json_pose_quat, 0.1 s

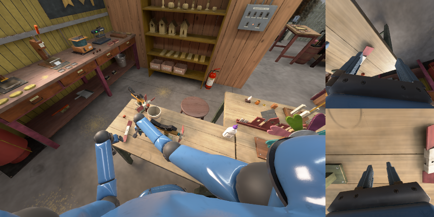R 549 73 58, 0 0 -100, 36 93 0, 39. L 490 278 111, 29 4 -96, -20 98 -2, 94. Base. Camera 107 -13 877, 64 -11 -76, -17 -99 0
{"right": {"position": [0.549, 0.073, 0.058], "rotation": [0.001, 0.185, 0.983, 0.000], "gripper": 0.039}, "left": {"position": [0.490, 0.278, 0.111], "rotation": [0.150, -0.103, 0.983, 0.007], "gripper": 0.094}, "base": [0.000, 0.000, 0.000]}

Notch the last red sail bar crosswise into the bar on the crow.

{"right": {"rotation": [0.001, 0.186, 0.983, 0.001]}, "base": [0.002, 0.001, 0.003]}
